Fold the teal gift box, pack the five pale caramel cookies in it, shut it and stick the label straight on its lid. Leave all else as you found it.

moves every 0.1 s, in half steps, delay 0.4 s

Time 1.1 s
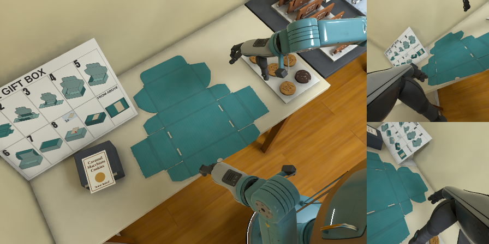C566 R540688376500600500419500558096t515488623i521606624m504606625e628660380 L517692289500600500581500442096t515512623i521394624m504394625e553699230

hold
B505498500
B516492499
B529485497
B540480496
B544478496
B540480497
B529485497
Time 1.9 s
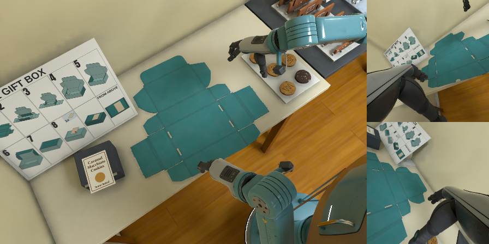C566 R538688380500600500419500558096t515488623i521606624m504606625e627660383 L515692293500600500581500442096t515512623i521394624m504394625e552699233

B515492498
hold
hold
hold
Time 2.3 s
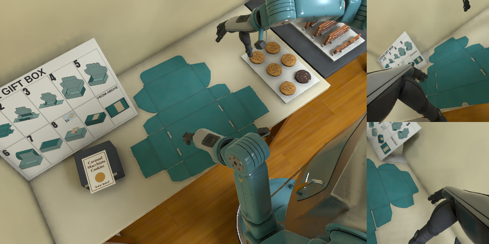C566 R529689400500600500419500559096t515488623i521606624m504606625e619660401 L506693313500600500581500441096t515512623i521394624m504394625e542699252

hold
hold
hold
hold
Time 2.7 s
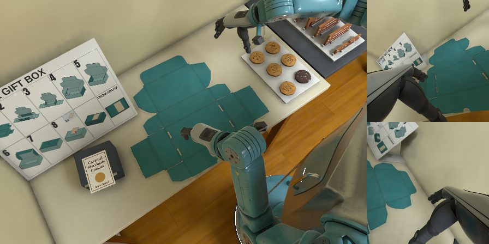C566 R529688401500600500419500559096t515488623i521606624m504606625e617660405 L505692315500600500580500440096t515512623i521394624m504394625e540699256

R500508500e497518495 L500506500
R499524502e493550486 L499522502e499522502
R499538502e488574483 L499538502e499538502
R500542500e487580484 L500544500e497544503
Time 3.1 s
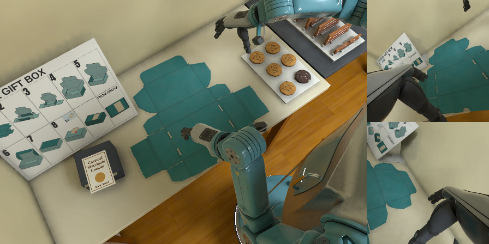C566 R529688401500600500419500559096t515488623i521606624m504606625e617660404 L505692315500600500580500440096t515512623i521394624m504394625e540699256

R500536500e487572484 L500536500e496542505
R500520500e487554484 L500520500e495526506
Re491530485
R501500498 L501500498
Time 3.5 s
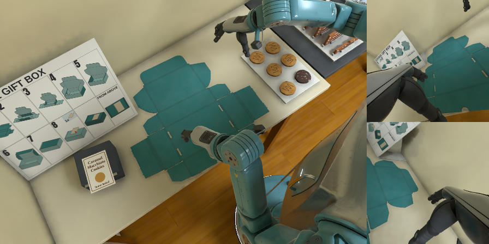C566 R529694401500600500419500559096t515488623i521606624m504606625e616669402 L505698315500600500580500441096t515512623i521394624m504394625e540703256

hold
hold
hold
R500500500 B500503497
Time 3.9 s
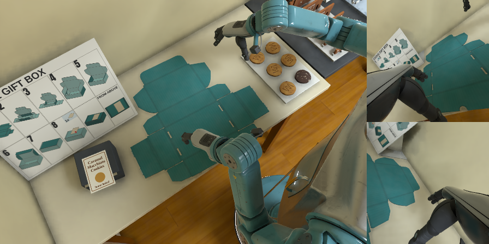C566 R529698402500600500419500559096t515488623i521606624m504606625e614681399 L505702315500600500580500440096t515512623i521394624m504394625e539709257

B500511488
B500524475
B501537462
B502547451
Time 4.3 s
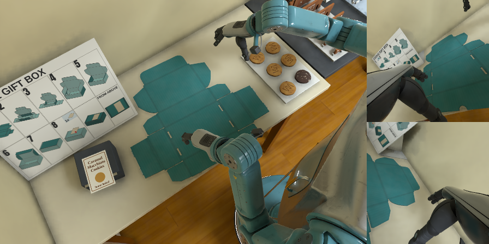C566 R529698401500600500420500559096t515488623i521606624m504606625e614681399 L505702315500600500580500440096t515512623i521394624m504394625e539709257

B502554443
B503559438
B503560437
B503559439
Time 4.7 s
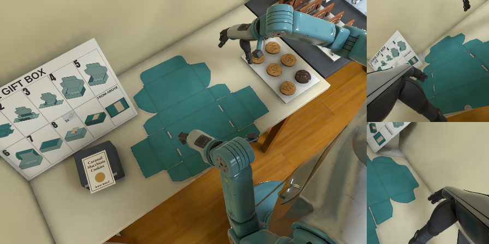C566 R533698398500600500425500566096t515488623i521606624m504606625e616681390 L501702314500600500575500433096t515512623i521394624m504394625e532709253

B503554444
B503546451
B502536461
B501524474
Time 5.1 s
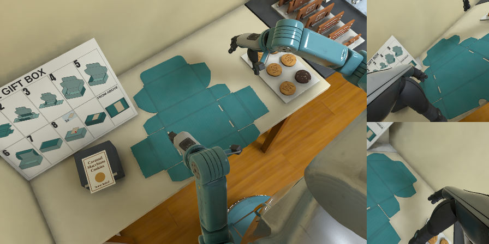C566 R539698389500600500439500580096t515488623i521606624m504606625e620681365 L492702312500600500560500420096t515512623i521394624m504394625e511709248

B500511488
hold
hold
hold
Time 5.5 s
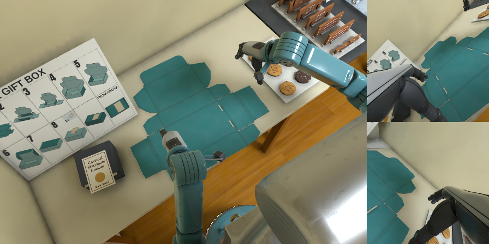C566 R542698382500600500451500587096t515488623i521606624m504606625e619681346 L484702313500600500548500413096t515512623i521394624m504394625e493709246

hold
L500500500
hold
hold
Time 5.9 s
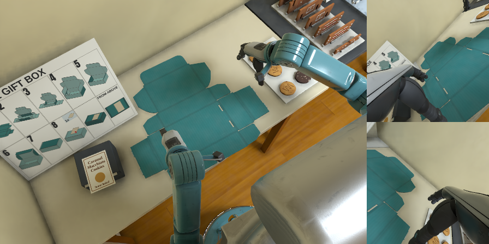C566 R543698382500600500452500588096t515488623i521606624m504606625e618681343 L485702313500600500548500412096t515512623i521394624m504394625e491709246

hold
Rm500497500
Ri498500500m500480498
Ri496500500m500453483
Ri495500500m502445459
Rm502462455
Ri498500500m502486468
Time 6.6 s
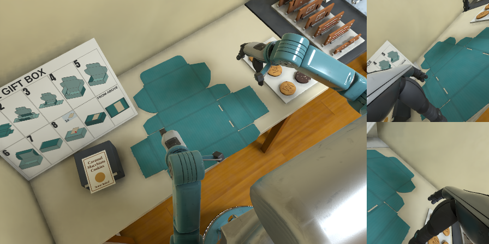C566 R543698381500600500452500588096t515488623i521606624m504606625e618681343 L484702313500600500548500412096t515512623i521394624m504394625e491709246

hold
hold
R485508509500490500500t500501500i500499500 L505502509500510500500t500499500i500501500m500501500
R468518517500478500500t500506501i500493501 L510504519500522500500t500496501i500505501m500505500e476496504
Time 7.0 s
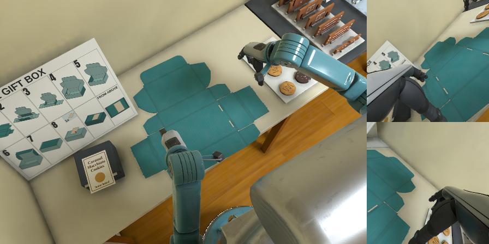C566 R543698381500600500452500588073t515488623i516605624m506546588e618681343 L484702313500600500548500412096t515512623i521394624m504394625e491709246

R457524524500470500500t500511501i500488501 L511506527500530500500t500495501i500506501e449492505
R450526526500464500500t500514500i500485497 L513506529500534500500t500495501m500505500e435488506
R446528528500462500500t500513496i500486491 L514506530501536498500t500493501i500504501m500501500e431484508
R446530528502462501500t500512489i500487483 L516508531501538498500t500499500i500501500m500502500e431480511
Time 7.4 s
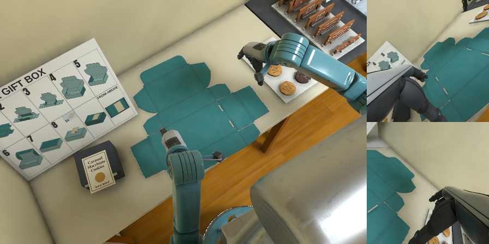C566 R541699382500600500450500586071t515488623i516605624m506544575e618681343 L485702314500600500545500411096t515512623i521395624m504394625e491709246

R446528528500462503500t500512484i500489487 L515508533501538498500i500499500e433476512
R447528529499462502500t501509486i501491492 L516506531501538498500e437472513
R447528529502462501500t500507492i500497498 L516506531501538498500i500499500e456476516
R447530526502464501500t500503497i500497499 L516506531500538500500
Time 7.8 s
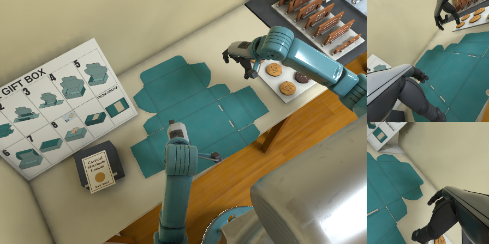C566 R531704388501600500430501571047t516504623i516586621m506544575e611680345 L488704320499600500522500402090t515505625i521401626m504399625e478706248

R450534526502466501500t500503500i500499500 L516508531500538500500
R458540523502470501500t500503500i500496499m500500499 L516508531501536498500
R476544514500482500500t500501500i500499500m500499500 L516506531500536497500
R492546506t500502499i500498499 L516506531501536498500
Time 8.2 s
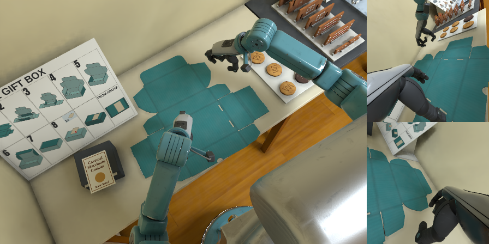C566 R521710393500600499414501551028t516516608i516574608m506544575e601677348 L491705326499600500497500400090t515506624i521400626m504401625e466701251

R499544502502498501500t501506499i501495499m500500497 L516506531500536500500
R500538500t500499500i500500501m500501500 L516506531500538500500
R500522500t500499501i499503501m500500501 L515506533501538498500
R500508500i499504501 L516506531501536498500e483468533
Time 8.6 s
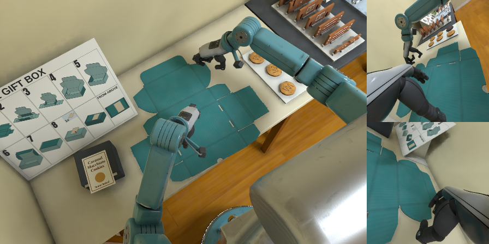C566 R511719399500600499404501529023t516520606i517571607m506544574e589674349 L495707334500600500466500406090t515506624i521400626m504401625e463698256

L516506531500536500500e484464536
L516508531500536500500e489464538
L516508531501536498500e494464539
L514510530500536500500e502468538
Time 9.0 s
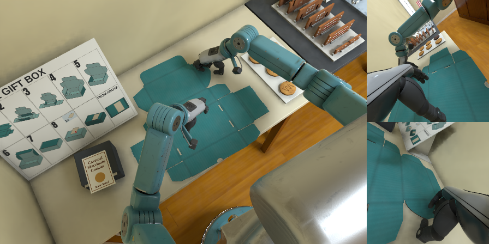C566 R510727399500600500404500528021t516521606i517571608m506544574e587676347 L498708341500600500441500419090t515506624i521400626m504401625e462694263

L511532525500528500500
L509554518500518500500
L504564508501510498500
L502562501
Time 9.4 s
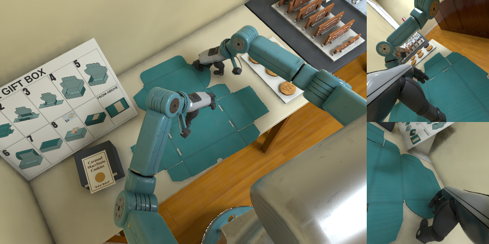C566 R510727399500600500404500528022t516521607i517573608m506543575e587676347 L502710347500600500421500439090t515506624i521400626m504401625e460685272

L498552499
L500538500
L498530499
L495530496m499498501
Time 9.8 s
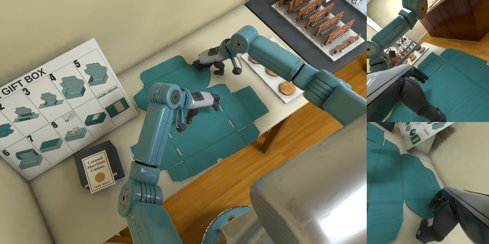C566 R510727399500600500404500528022t516521607i517573608m506543575e587677347 L503720351500600500412500452090t515506624i521400626m504401625e463684275

Lt499497501m499496502
hold
Lt499496501m499495502
L495530496t499496501
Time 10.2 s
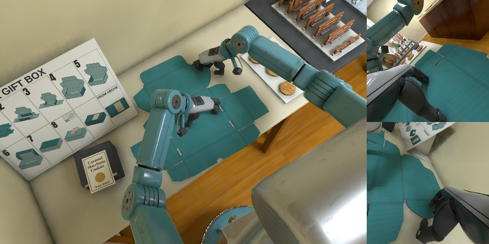C566 R510726398500600500404500528022t516521607i517573608m506543575e587676347 L504725352501600502412502452091t516508624i521401626m505403624e465686274

R499502504 Lm498495502
R499502507 Lt499496501m498494502
R498502506 Lt499495501m498494501
Lm498493501
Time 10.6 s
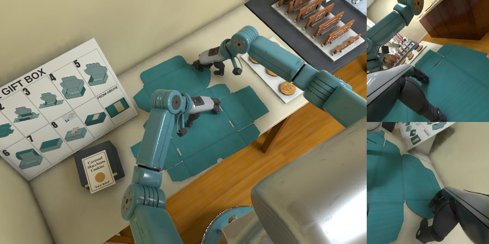C566 R510727398500600500404500528022t516521607i517573608m506543575e587677347 L504725352501600502412502452091t516507624i521401626m505403625e464686274

hold
Lm498492501
Ri504491504 Lt498495501
Ri505486494
Ri504485493 Lm497491501
Ri501486491
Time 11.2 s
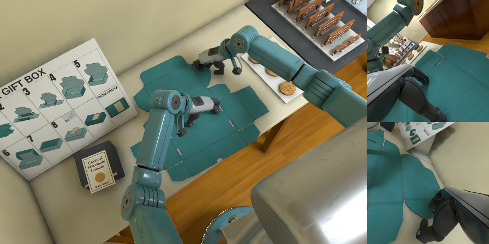C566 R510727399500600500404500528022t516521607i517573608m506543575e587676347 L504725352501600502412502452090t515507624i521401626m505403625e464686274

Ri500488490 Lt498495501
Ri499489489 Lt499495500m497491500
Ri499490488 Lm497490500
Ri499492488 Lt499494500
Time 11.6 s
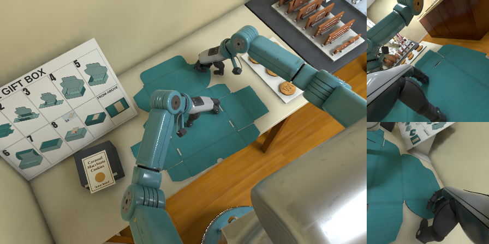C566 R510727399500600500404500528015t516521607i521558603m506543575e587676347 L504725352501600502412502452090t515506625i521401626m504402625e464686274

Ri499493487
Ri499495487
Ri499496489 Lt499494501m498491500
Ri500497494 Lt499494502
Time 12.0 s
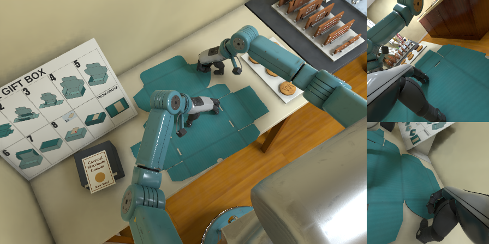C566 R510727399500600500404500528007t516521607i520543589m506543575e587676347 L504725351501600502412502452090t515506624i521401626m504402625e464686274

hold
hold
R497512503
R496522505
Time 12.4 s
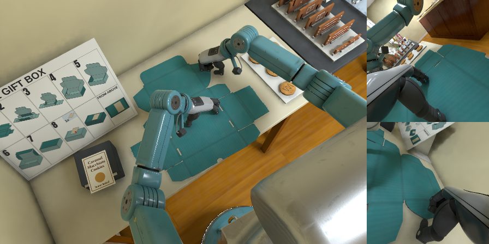C566 R510727399500600500404500528004t516521607i519536573m506543575e587676347 L504725352501600502412502452091t515506624i521401626m504400625e464686274

R496522505 Lt498494501
R495516503 Lm499493501
R490510502
R485508503
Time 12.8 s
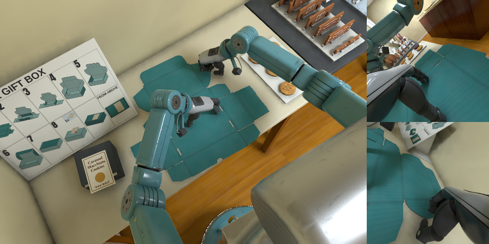C566 R510728399500600500404500528003t516521607i520535572m506543575e587676347 L504725352501600502412502452091t515506624i521401626m504399625e464686274

R481508505 Lm499494501
R479506503 Lt498493501
R485498503
R486490501
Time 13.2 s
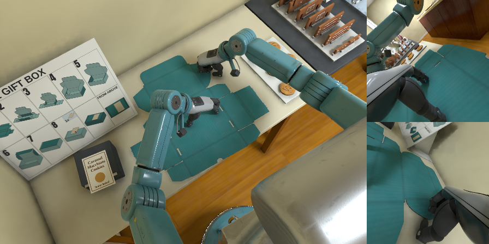C566 R509730399500600500404500528003t516521606i520535572m506543575e584676346 L504725352501600502412502452091t515506624i521401626m504399625e464686274

R486480499t501502499 Lm500494501
R485474496
R481476495
R479476493 Lm501495501
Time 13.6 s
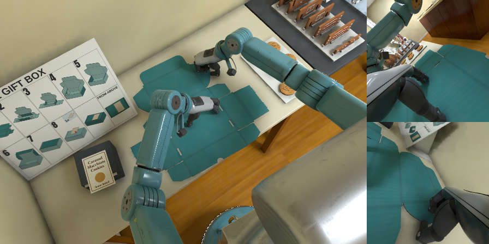C566 R506729400500600500404500528005t516519608i520535572m506543575e581675346 L504725352501600502412502452091t515506624i521401626m503400625e464686274

R499482494
R520488498
R532510505 Lm501496500
R530532511 Lm501497500
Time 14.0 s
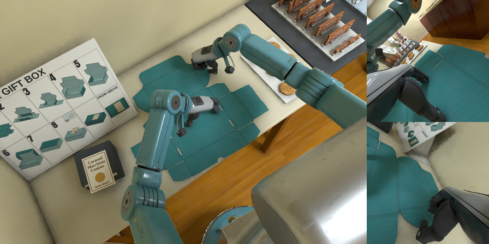C566 R504725399499600500404499528004t516520607i520535572m506543575e581674347 L504725352501600502413502451091t515506624i521401626m503399626e464686274

R520540511
R509536508 Lm502497501
R502522504 L499530494496502502500m502498501
hold
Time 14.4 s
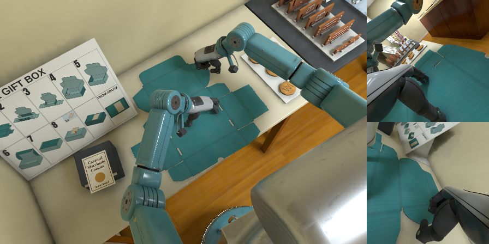C566 R508723398500600500404500528003t517521607i520535572m506543575e585675348 L503725352501600502413502451091t515505624i521401626m503399625e464686274

Lt497494501
hold
L499526494m502499501
L498502496
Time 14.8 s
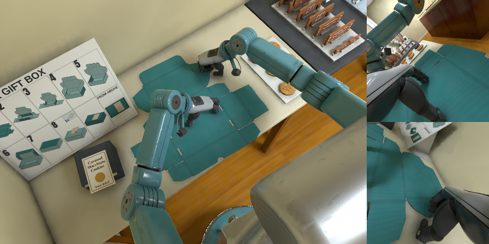C566 R510729399500600500404500528003t517521607i520535572m506543575e586677347 L503725352501600502413501451091t516506624i521401626m504399625e464686274

L493476502
L471468528497500500500m502501501
R500500500 L446474556t501499500i500501500m499500500
L434490570t502497501i500504501m499502500
L434500570500498500500t502506499i500500499m499502499
L455520548i500499500
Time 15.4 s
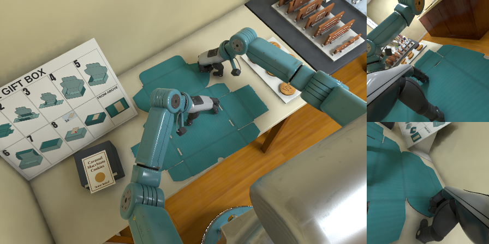C566 R510729399500600500404500528003t517521607i520535572m506543575e586677347 L503723352500600500412500452087t513501625i521401626m505398626e464685275

L478538523
L491544508i500499500
L496538502e508494506
L498532499e502498501
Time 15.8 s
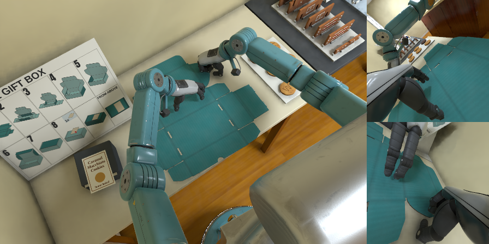C566 R510729399500600500404500528003t517521607i520535572m506543575e585677347 L490720366501600499413500451084t514500626i521403626m505400626e466673286

Le501506498
Lt499497501m498497502
Lm497497502
Lt498496501m497496503
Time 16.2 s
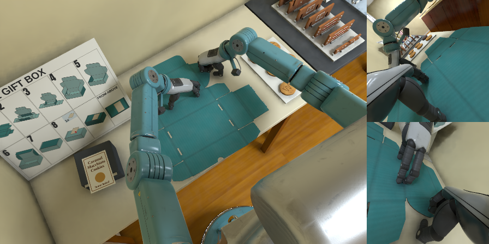C566 R510729399500600500404500528003t517521607i520535572m506543575e585677346 L488725369501600501413502451091t516507624i521401626m505402624e470668291

R495502506500498500500 L494532495t498496501m496496503
R492504509 Lt498495501m496495502
R492508506498498499500
R493512505 Lm496494501
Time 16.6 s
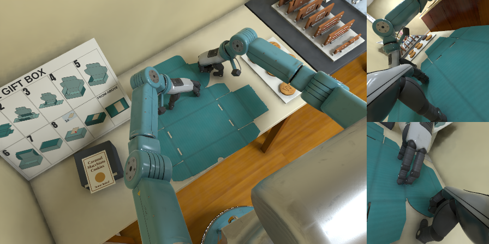C566 R510729399500600500404500528003t517521607i520535572m506543575e585677346 L488725369501600502413502451091t516508624i521401626m506403624e469668291

R492510504 Lt497495500m495494501
R486508504500500500500
R479508503 Lt497494500m495494501
R476506504 Lm495494501
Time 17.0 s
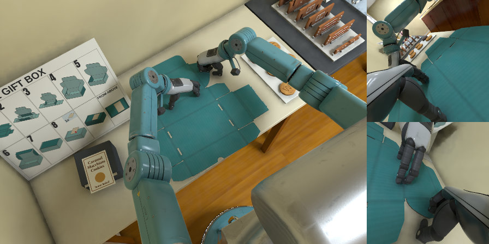C566 R509729400500600500404500527003t517521607i520535572m506543575e583676347 L488725369502600502413502451091t516507624i521401626m505403625e469668290

R482498503 Lm496494501
R486490501 Lm497493501
R486482499 Lt497493502
R484476497
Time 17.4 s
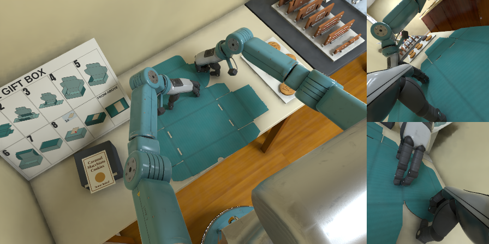C566 R506730400500600500404500526003t516521606i520535572m506543575e580674346 L488725369502600502413502451091t516507624i521401626m504402625e469668290

R483476496
R485480496 Lm499493501
R503484497 Lt497494501m499493501
R520488498
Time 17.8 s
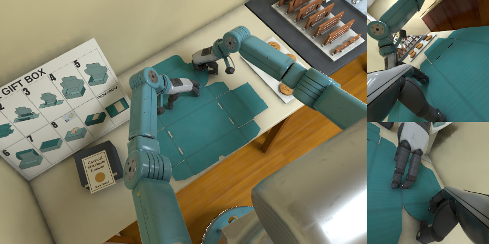C566 R505728400500600500403500526005t515519608i520535572m506543575e579673347 L487725369501600502413502451091t516507624i521401626m503402625e469668290

R532508505 Lm499493501
R531530513 Lm500493501
R520540514 Lt496494501
R510538510
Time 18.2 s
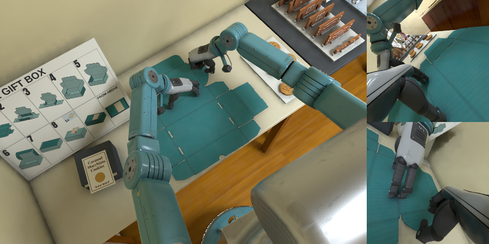C566 R502722398500600500403500526003t517521607i520535572m506543575e579673347 L487725369501600502413502451090t516506625i521401626m503401625e469668290

R501526506
hold
Lm500492500
R500504503 Lt495495500
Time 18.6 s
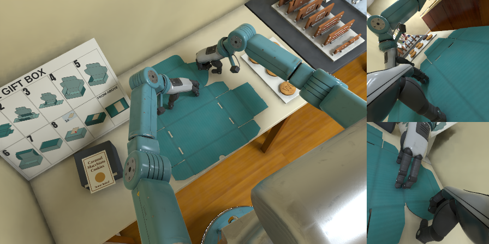C566 R509726399500600500404500526003t517521607i520535572m506543575e584675347 L487725370501600502413502450090t516506625i521401626m503401625e469668290

hold
R499504504 L501530493
R499494504500498500500 L499506494
R500484503 L498478496496500502500
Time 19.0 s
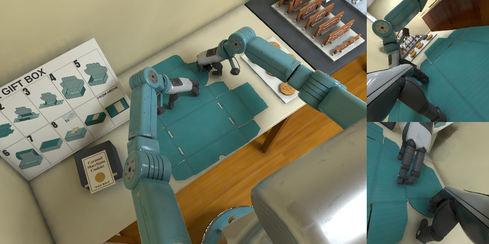C566 R509729400500600500404500526003t517521607i520535572m506543575e583676347 L487725370501600502413502450090t516505625i521401626m504401625e469668290

R502482501499494502500 L488468508499486502500m501496500
R503484500499490502500 L476474519499472502500t502503500m501504500
R503492500500488503500 L467490525498466499500t504504500m501507500
R506500499500484503500 L465498530500464500500t503504500m500506500
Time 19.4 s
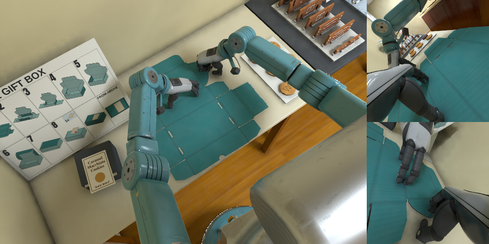C566 R509728400500600500403500526003t517521607i520535572m506543575e584676347 L487724369501600501413501450089t512502625i521401626m503395626e468669290

R508502499500480503500 L463500529500462500500t502502500
R506500499499480504500 L466500529500462500500
R504502498499480504500 L470512524502468501500
R507502498499478504500 L476524519502474501500
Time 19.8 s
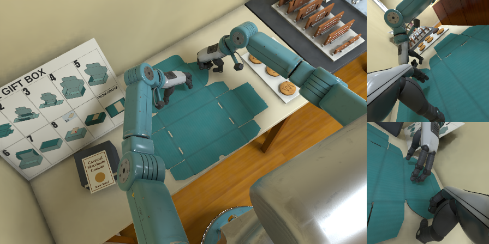C566 R509725400499600500402499519003t517521607i520535572m506543575e584675348 L482720373500600500423500436090t513504625i521401626m504398625e466668289

R507502498499478504500 L485534511500484500500
R506502499500480503500 L496534505
R506502499500482503500 L504524495502502501500
R504500501500484503500 L511518483499504502500e481520482
